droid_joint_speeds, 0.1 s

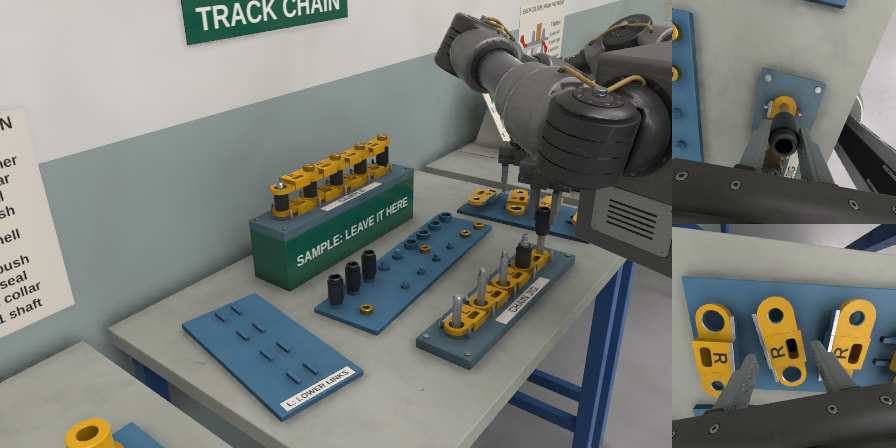R joints 94 17 -126 60 -61 20 9, 646 -268 67, 0 0 -100, -79 -62 0, 62. L joints 100 -16 -111 93 -66 8 128, 409 -90 121, 0 0 -100, -95 -32 0, 31. Torso joints 805. Base. Camera -391 876 667, 79 -45 -42, -51 -86 -4

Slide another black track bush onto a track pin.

[-0.06, 0.02, 0.01, 0.02, 0.08, -0.05, -0.02, 0.43, -0.20, -0.04, -0.14, -0.12, 0.07, -0.14, -0.08, 1.00, 0.000, 0.000, 0.000, 0.00]
